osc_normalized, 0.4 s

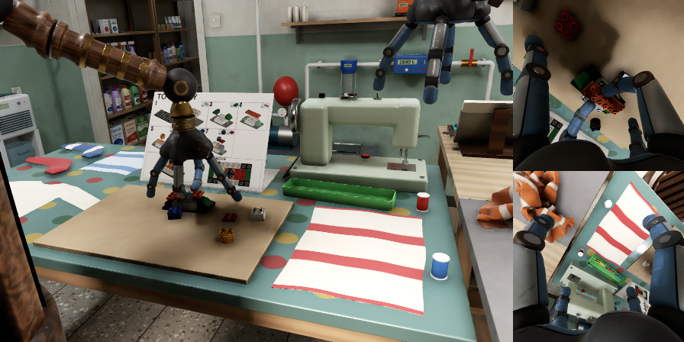R 648 -362 1102, 0 0 -100, 0 100 0, 195, tips 0 -110 179, 109 0 179, 0 109 179, -109 0 179. L 559 192 812, -1 0 -100, -95 -30 1, 25, tips 0 22 163, 124 0 174, 0 -22 163, -116 0 176. Camera -168 -441 1225, 81 48 -35, 49 -87 -5

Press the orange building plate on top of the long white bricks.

[-0.002, 0.000, 0.001, 0.000, 0.000, 0.000, -1.00, 0.000, 0.000, 0.000, 0.000, 0.000, 0.000, 0.000, 0.000, 0.000, 0.000, 0.000, 0.000, 0.057, 0.008, -0.012, -0.007, -0.002, -0.112, 0.89, 0.000, 0.000, 0.000, 0.000, 0.000, 0.000, 0.000, 0.000, 0.000, 0.000, 0.000, 0.000]
